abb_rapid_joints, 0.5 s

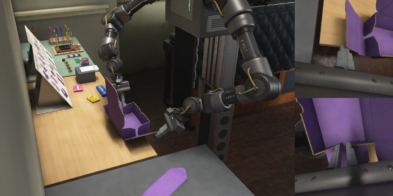R joints 54 20 -96 85 -49 -20 51, 431 -62 845, 0 32 -95, 100 3 1, 13. L joints -2 49 -64 109 22 -33 56, 358 258 844, 65 -25 -71, -15 -97 21, 0. Torso joints 930. Base. Camera 832 1291 1650, -33 -81 -48, -92 38 -1
T_ROB_R: MoveAbsJ [54.4,20.4,-96.5,84.9,-49.3,-20.5,50.6], vmax, fine, tool0;
T_ROB_R: g_MoveTo 13.2;
T_ROB_L: MoveAbsJ [-1.9,49.4,-64.4,108.8,21.6,-32.7,56.5], vmax, fine, tool0;
T_ROB_L: g_MoveTo 0.0;
Set_torso [929.8];
Set_base [0.0,0.0,0.0];

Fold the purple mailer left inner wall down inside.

T_ROB_R: MoveAbsJ [53.8,19.8,-96.9,82.7,-48.9,-20.0,49.5], vmax, fine, tool0;
T_ROB_R: g_MoveTo 15.6;
T_ROB_L: MoveAbsJ [3.2,52.1,-63.9,112.9,8.0,-35.3,67.6], vmax, fine, tool0;
Set_torso [928.8];
